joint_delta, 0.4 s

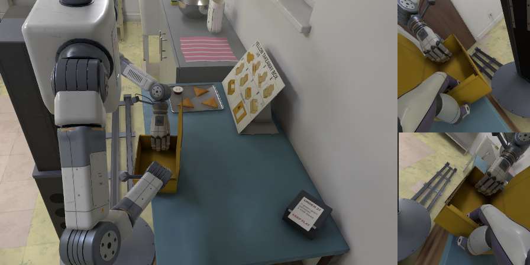R joints -1 47 -59 116 43 -42 -35, 223 -94 819, 0 0 -100, 9 100 0, 4, tips 16 38 123, 23 56 125, 4 56 124, -12 57 121, -27 57 109. L joints -11 40 -36 112 59 -59 -68, 242 132 820, 0 0 -100, 10 99 0, 4, tips 16 -39 121, 21 -58 124, 5 -59 123, -13 -61 121, -28 -78 109. Torso joints 865. Base. Camera 196 -828 1761, 17 73 -67, 99 -15 8

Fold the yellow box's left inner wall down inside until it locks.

R502500500503502496501496t501525489i497484493m501492495r500499500l500500500 L503494494484500504490496t502480491i499512495m500504499r500503500l500503500 T499 B500500500
